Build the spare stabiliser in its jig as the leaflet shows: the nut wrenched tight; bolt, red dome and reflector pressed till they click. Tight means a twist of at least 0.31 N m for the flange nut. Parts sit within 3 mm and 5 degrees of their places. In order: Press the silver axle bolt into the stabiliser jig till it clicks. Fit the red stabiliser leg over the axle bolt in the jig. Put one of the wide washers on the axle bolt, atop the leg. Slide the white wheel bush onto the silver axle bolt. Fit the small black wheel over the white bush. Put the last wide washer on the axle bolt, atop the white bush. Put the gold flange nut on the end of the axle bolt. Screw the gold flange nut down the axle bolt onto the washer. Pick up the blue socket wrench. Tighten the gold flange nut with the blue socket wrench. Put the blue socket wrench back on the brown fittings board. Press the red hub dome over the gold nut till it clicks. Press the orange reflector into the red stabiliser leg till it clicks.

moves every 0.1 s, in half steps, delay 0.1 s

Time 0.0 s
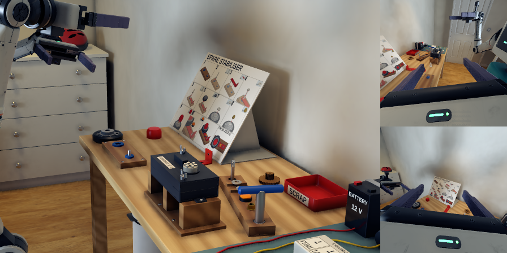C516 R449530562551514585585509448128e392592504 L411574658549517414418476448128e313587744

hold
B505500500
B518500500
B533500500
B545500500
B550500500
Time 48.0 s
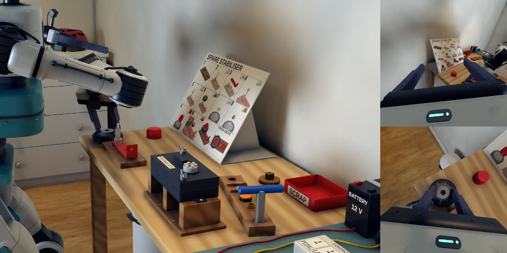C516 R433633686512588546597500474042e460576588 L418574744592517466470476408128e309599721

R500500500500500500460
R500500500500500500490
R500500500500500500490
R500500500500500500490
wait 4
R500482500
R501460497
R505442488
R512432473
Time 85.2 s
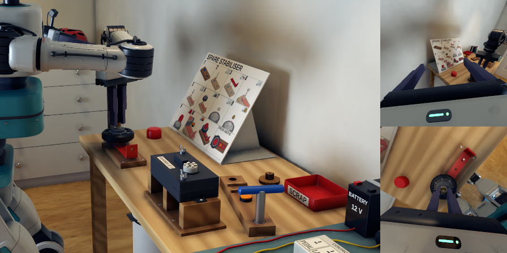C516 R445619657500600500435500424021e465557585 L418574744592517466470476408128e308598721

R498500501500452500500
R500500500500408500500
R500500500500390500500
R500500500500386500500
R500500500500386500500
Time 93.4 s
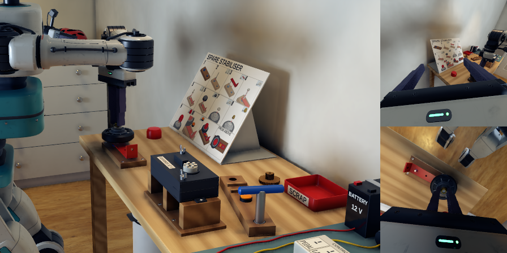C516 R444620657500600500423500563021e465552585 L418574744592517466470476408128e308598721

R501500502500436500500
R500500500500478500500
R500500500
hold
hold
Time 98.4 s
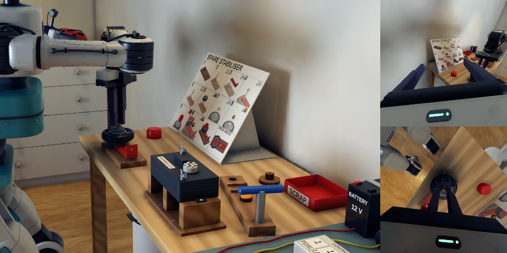C516 R444620657500600500551500586021e465554585 L418574744592517466470476408128e308598721

R500500500501386502500
R500500500500386500500
R500500500500386500500
R498498501500386500500
R500500500500388500500
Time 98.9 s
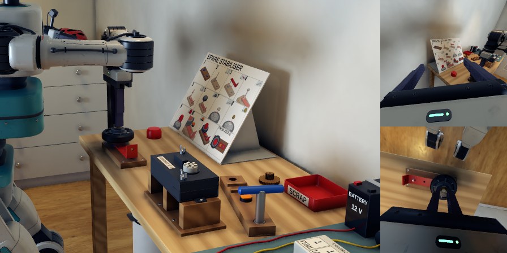C516 R444620657500600500447500585021e465553585 L418574744592517466470476408128e308598721

R500500500500388500500
R500500500500394500490
R500500500500434500500
R500500500500478500500
hold
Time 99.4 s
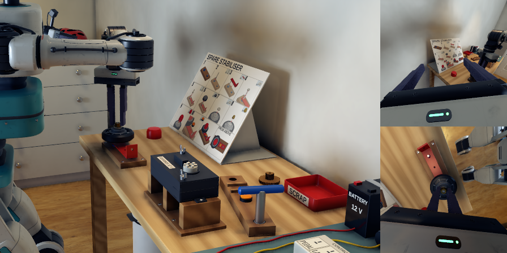C516 R444620657500600500402500518021e465552585 L418574744592517466470476408128e308598721

hold
hold
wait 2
R500500500500548500500
R500500500500596500500
R500500500499612498500
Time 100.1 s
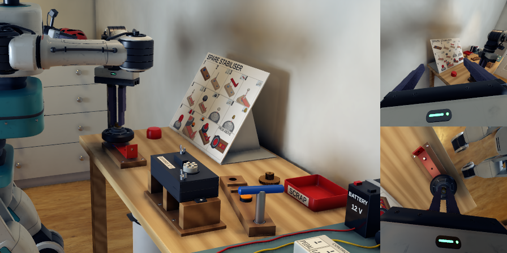C516 R444620657500600500414500551014e465553585 L418574744592517466470476408128e308598721

R500500500499614498500
R502500499500614500500
R502500499500614500500
R502500499500614500500
R502500499500614500500
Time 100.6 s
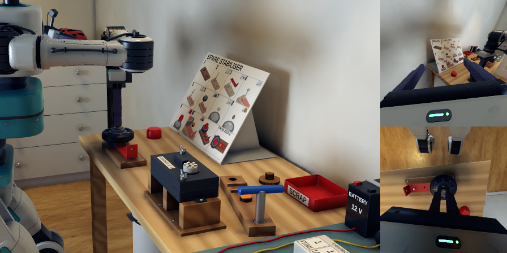C516 R444620658500600500506500600014e465553585 L418574744592517466470476408128e308598721

R502500499500614500500
R502500499500614500500
R501500497500614500500
R501500497500614500500
R501500497498614501500
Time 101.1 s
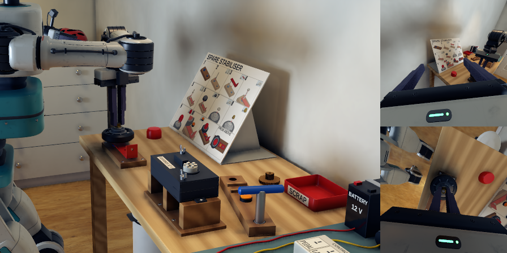C516 R444620658500600501586500550014e465554585 L418574744592517466470476408128e308598721

R501500497498614501500
R501500497497614499500
R499500498497614499500
R499500498500614500500
R499500498500614500500
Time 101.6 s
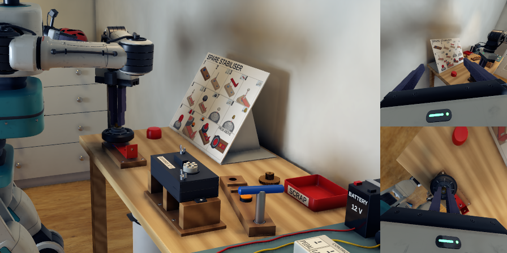C516 R445620658500600500578500438014e465555585 L418574744592517466470476408128e308598721

R499500498500612500500
R499500498498612501500
R499500498498614501500
R499500498500614500500
R499500498500614500500
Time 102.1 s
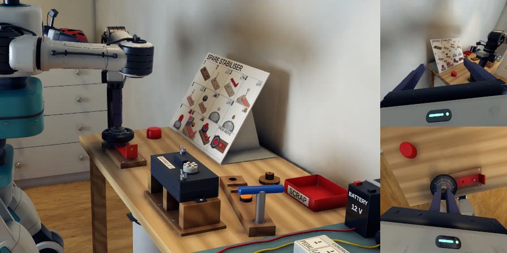C516 R445620657500600500481500402014e465556585 L418574744592517466470476408128e308598721

R497500499498606501510
R498500501498566501507
hold
hold
R500500500500500500500
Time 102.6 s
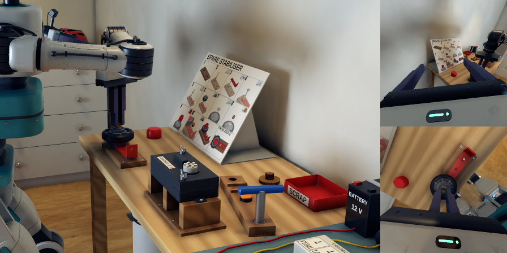C516 R444620657500600500436500424024e465557586 L418574744592517466470476408128e308598721

hold
R500500500500492500500
R500500500500452500500
R500500500500408500500
R500500500500390500500
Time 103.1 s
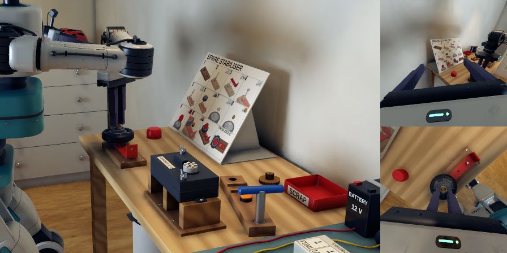C516 R444620658500600500457500410021e465557585 L418574744592517466470476408128e308598721

R500500500500386500500
R500500500500386500500
R500500500500386500500
R500500500501386502500
R500500500501386502500
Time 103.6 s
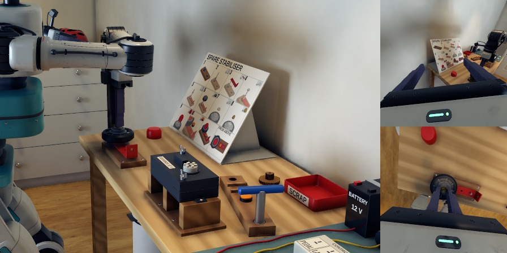C516 R444620657500600500568500427021e465555585 L418574744592517466470476408128e308598721

R500500500500386500500
R500500500500386500500
R500500500500388500500
R500500500500388500500
R500500500500386500500
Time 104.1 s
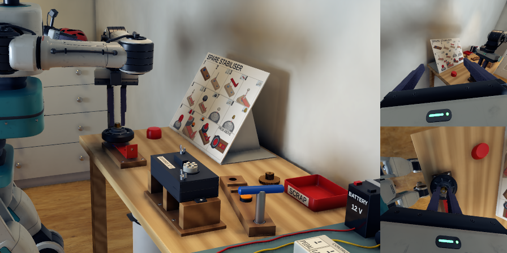C516 R444620657500600500596500527021e465554586 L418574744592517466470476408128e308598721

R500500500500386500500
R500500500501386502500
R500500500501386502500
R500500500500386500500
R500498500500386500500
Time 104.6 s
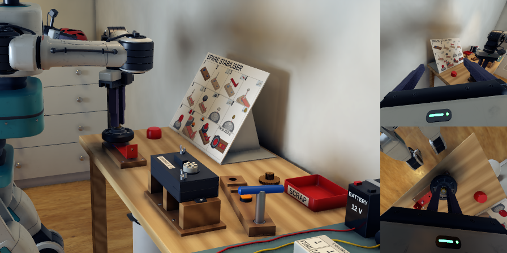C516 R444620657500600500531500595021e465553585 L418574744592517466470476408128e308598721

R500498500500386500500
R500500500500388500500
R500502500500386500500
R500500500500386500500
R500500500500386500500
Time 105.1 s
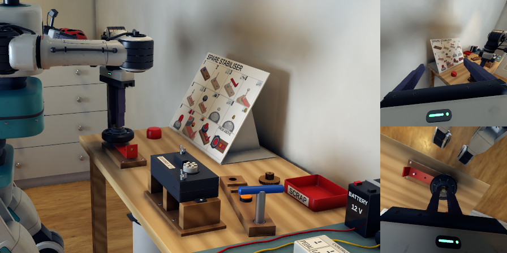C516 R444620657500600500423500563021e465553585 L418574744592517466470476408128e308598721

R500500500500394500490
R500500500500436500500
R500500500500478500500
hold
hold
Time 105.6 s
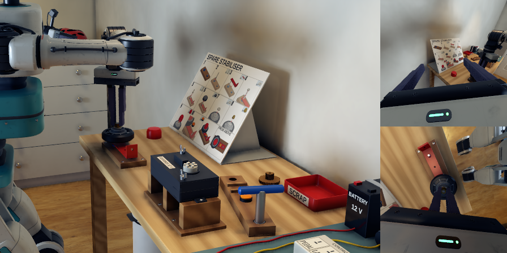C516 R444620657500600500402500517014e465552585 L418574744592517466470476408128e308598721

hold
R500500500500550500500
R500500500500598500500
R500500500500612500500
R500500500500612500500
R500500500500614500500
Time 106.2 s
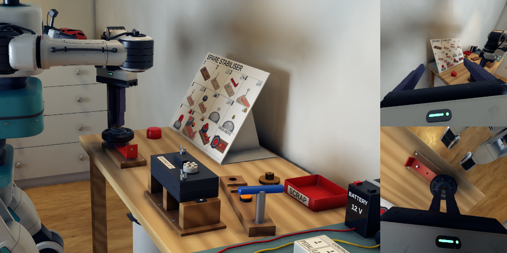C516 R444620657500600500427500569014e465553585 L418574744592517466470476408128e308598721

R500500500500614500500
R500500500500614500500
R502500499500614500500
R502500499500614500500
R502500499500614500500
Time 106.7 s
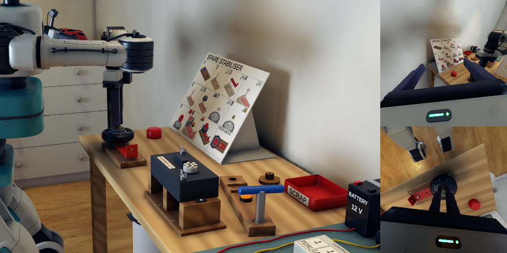C516 R444620658500600500538500593014e465553585 L418574744592517466470476408128e308598721

R501500497500614500500
R499500498500614500500
R499500498500614500500
R499500498498614501500
R499500498498612501500
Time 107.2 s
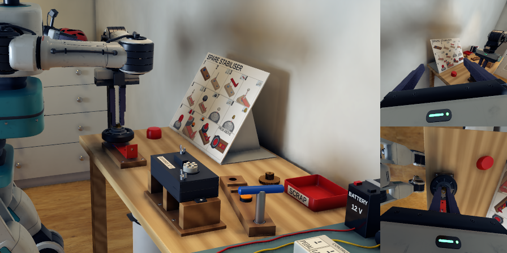C516 R444620658500600501598500520014e465554585 L418574744592517466470476408128e308598721

R499500498500612500500
R499500498500614500500
R499500498498614501500
R499500498498614501500
R499500498500614500500
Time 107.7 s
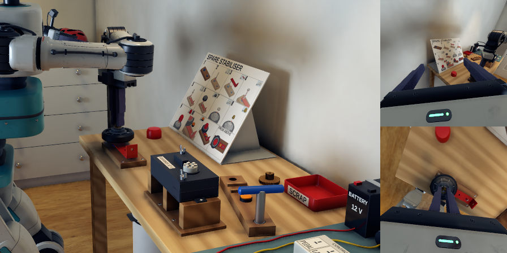C516 R445620658500600500563500422014e465555585 L418574744592517466470476408128e308598721

R499500498500614500500
R499500498498614501500
R499500498498614501500
R500500500500606500512
R500500500500564500500
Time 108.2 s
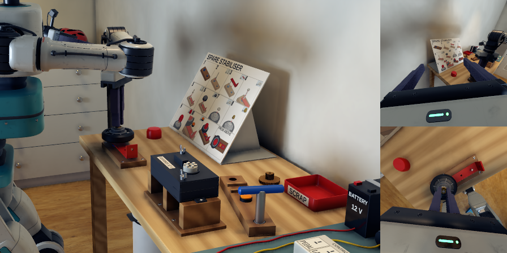C516 R445620657500600500451500413014e465557585 L418574744592517466470476408128e308598721

R500500500498522501500
hold
R500500500500500500500
hold
hold
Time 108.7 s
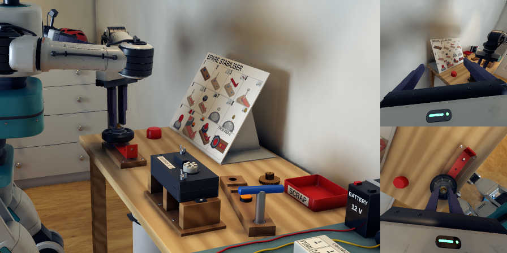C516 R444620657500600500435500424026e465557585 L418574744592517466470476408128e308598721

R500482500
R501462497500500500515
R509442489500498500500
R523432474499496498500
R545446444497490497500
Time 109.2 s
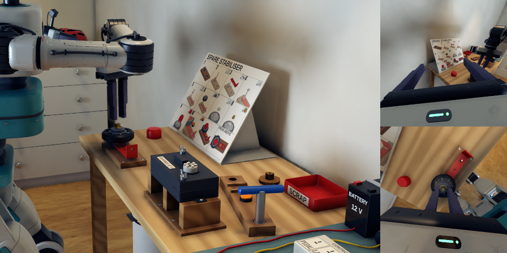C516 R446610656500600500436500423026e466551583 L418574744592517466470476408128e308598721

R564468417496486495500e509460415
R572482403496482493500
R571486402495480491500
R571490400494478489500
R571490400494478489500
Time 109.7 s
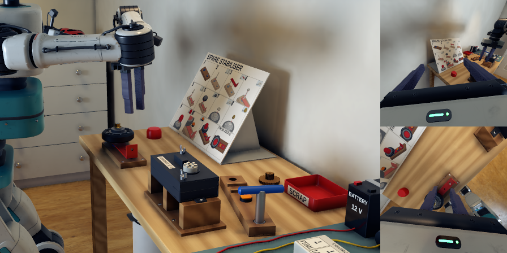C516 R464603631507600497449501414041e466545556 L418574744592517466470476408128e308599722

R571490402494478489500
R571490402494478489500
R571488402495480491500
R571488402495480491500
R571490402494480489500e456494422
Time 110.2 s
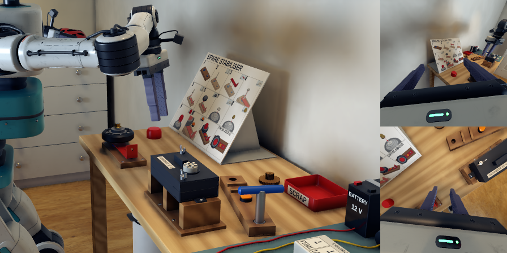C516 R481600606516599496466502406041e459545535 L418574744592517466470476408128e308599722

R571492402494480489500
R571492402497480490500
R571492402497482490500
R571494402497484490500
R569496402498484492500
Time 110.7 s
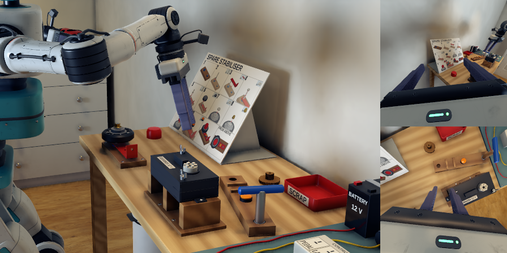C516 R503598575527596497486501401041e444547514 L418574744592517466470476408128e308599722

R569498402499484492500
R569498402499484490500
R569500402499484490500
R569502402499482492500
R569506402499482492500
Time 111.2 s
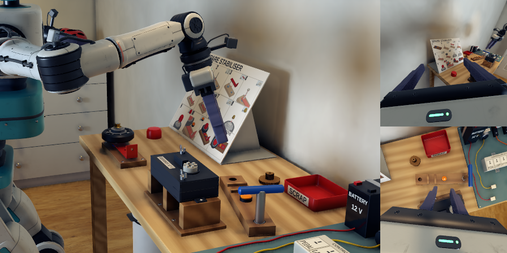C516 R520597550533594500500501400041e437549508 L418574744592517466470476408128e308599722

R566512405499484490500
R557522417499486490500
R548532434499488492500
R528538464501492496500e503502501
R511536488
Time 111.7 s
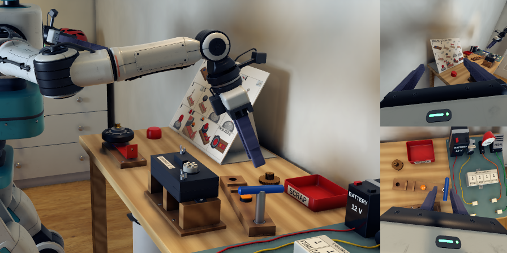C516 R536602525539592506514500401041e437551507 L418574744592517466470476408128e308599722

R502522499499500498500
hold
hold
hold
hold
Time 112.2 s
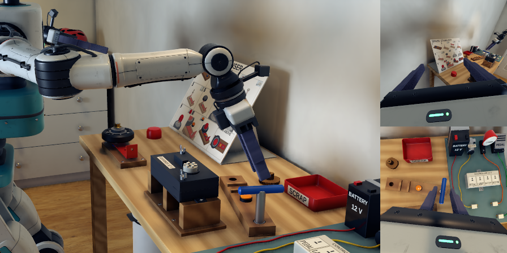C516 R537607524540591506516500401041e436551507 L418574744592517466470476408128e308598721

hold
R501500502
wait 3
R502514499
R504528501
R504538501
R504542499
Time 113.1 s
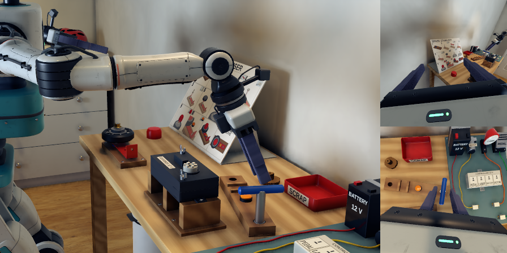C516 R538610524540591506516500401041e437552508 L418574744592517466470476408128e308598721

R504544499
R506540500
R505534503
R503528501
R503516501
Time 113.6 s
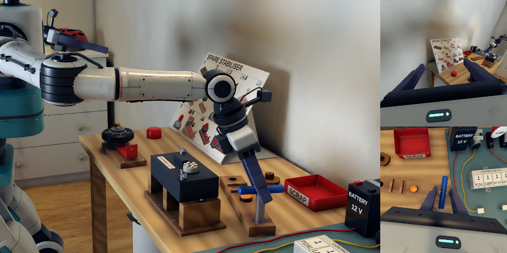C516 R539621524540591506516500401041e438555509 L418574744592517466470476408128e308598721

hold
hold
R499498498500500500460
R499498498500500500460
R500500500500500500460
hold
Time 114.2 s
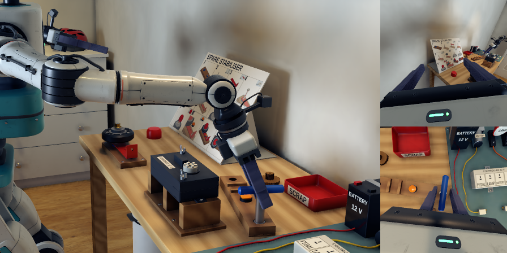C516 R539623524540591506516500401041e438556509 L418574744592517466470476408128e308598721

R500500500500500500473
R500500500
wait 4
R500482500
R500462500
R496442508500498500500
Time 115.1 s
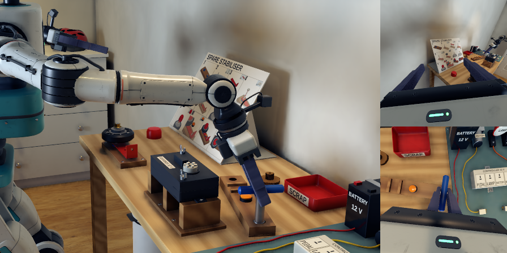C516 R539621524540591506516500401020e438555509 L418574744592517466470476408128e308598721

R492434520500492500500
R479442545500478500500
R463456575500466500500
R453464595500456500500
R448470605500450500500
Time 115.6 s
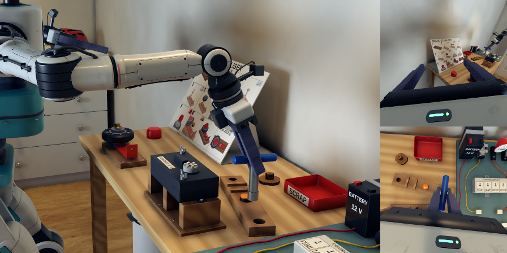C516 R535607534539591512531500405020e436552507 L418574744592517466470476408128e308598721

R444474608501448502500
R441476609501448502500
R439476610503448501500e510492505
R436478609503446501500e516492510
R436482607500446500500e520496517
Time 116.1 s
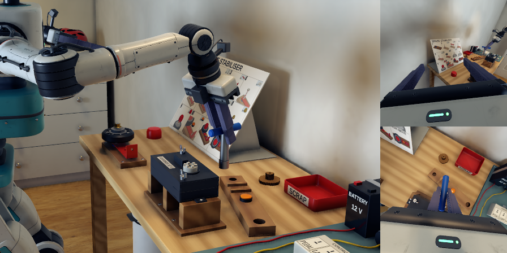C516 R518599567527591530575500434020e437550508 L418574744592517466470476408128e308598721

R433484606500448500500e526498521
R433482606503448501500e529498526
R432484602501448502500e532498534
R429486600500448500500e538496540
R427488599500450500500e539496544
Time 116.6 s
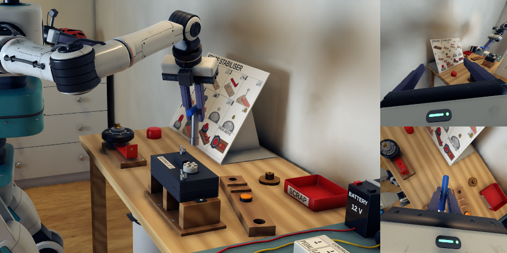C516 R499595596509592539598500479020e446550516 L418574744592517466470476408128e308598721

R427488599501452502500e541496550
R428486597501452502500e544498559
R427488595503452501500e542496564
R426490595502452499500
R426488595500452500500
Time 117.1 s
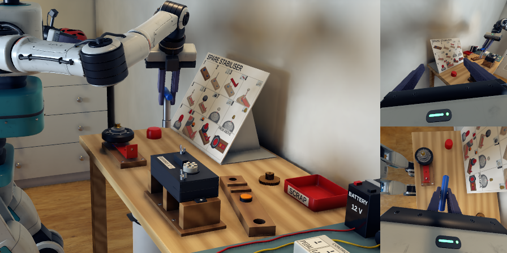C516 R479592624489591539596500526020e458548533 L418574744592517466470476408128e308598721

R427488595500452500500
R427492595503450501500
R428500590503452501500
R437516579500458500500
R451532562500466500500
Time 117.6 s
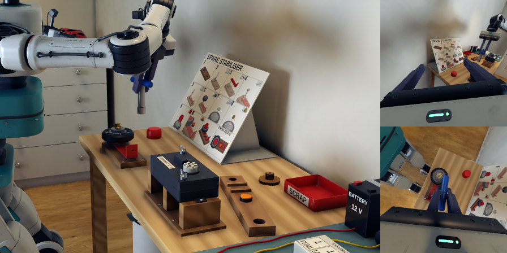C516 R459591650472591530574500567020e466548561 L418574744592517466470476408128e308598721

R472538536502480499500
R491534511
R500518500
R500506500500500500500
R500500500
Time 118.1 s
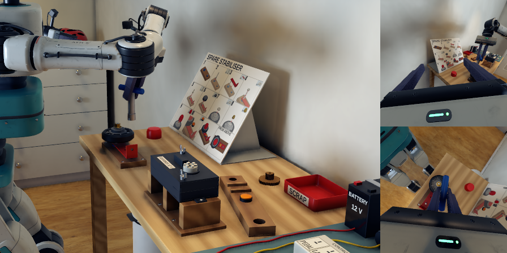C516 R454598657469591527565500576020e467552566 L418574744592517466470476408128e308598721

hold
hold
hold
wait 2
R501500497
hold
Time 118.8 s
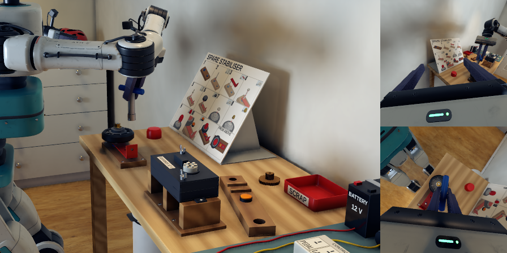C516 R454599656469592526565500576020e467552566 L418574744592517466470476408128e308598721

hold
hold
R485500507496498506500
R471502515490496509500
R462502520489496510500
R464504518489496510500
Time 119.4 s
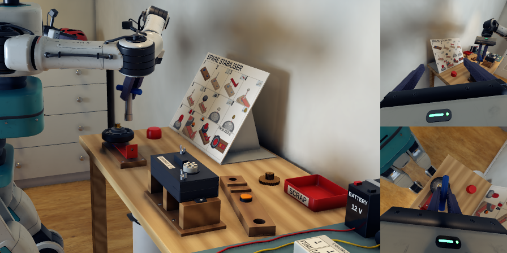C516 R450599659464591521563507577020e467552572 L418574744592517466470476408128e308598721

R475508514489496510500
R487514511490498507500
R494514506
R498512501499500503500e500498500
R499506496e501496496
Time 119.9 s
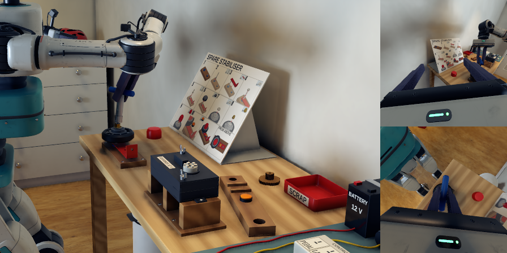C516 R445602662458590513560517578020e466553579 L418574744592517466470476408128e308598721

R499500496
R496500495
R496500493501500497500
R493500492505500496500
R493502490510500493500
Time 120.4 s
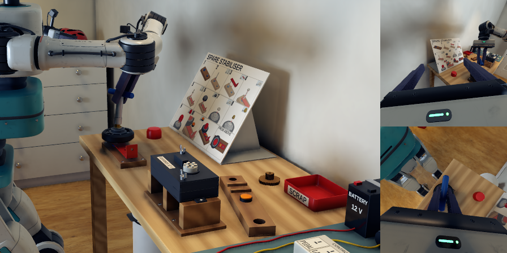C516 R445603661459590514561516578020e467552577 L418574744592517466470476408128e308598721

R493502490512500492500
R493500490510498493500
R494500494508498493500
R496500495505500496500
R499502498502500499500
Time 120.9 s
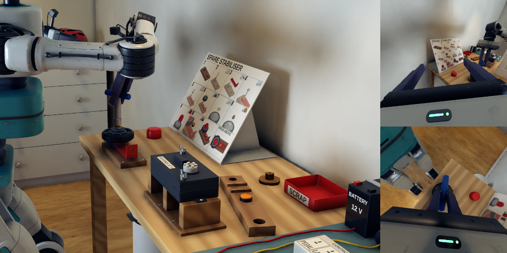C516 R443603659467591524561501579020e467553568 L418574744592517466470476408128e308598721

R500504500500500500500
hold
hold
R500500500
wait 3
R501498502500514500500
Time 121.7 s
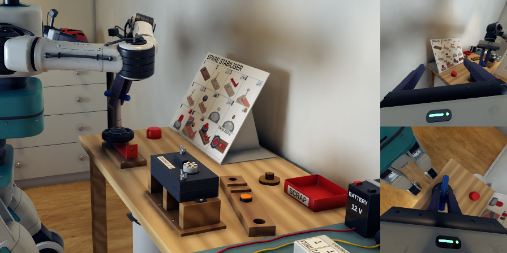C516 R443604659467591525561500579020e467554567 L418574744592517466470476408128e308598721

R501498502500528500500
R500498500500532500500
R503498501501532502500
R503498501501532502500
R501498502500534500500
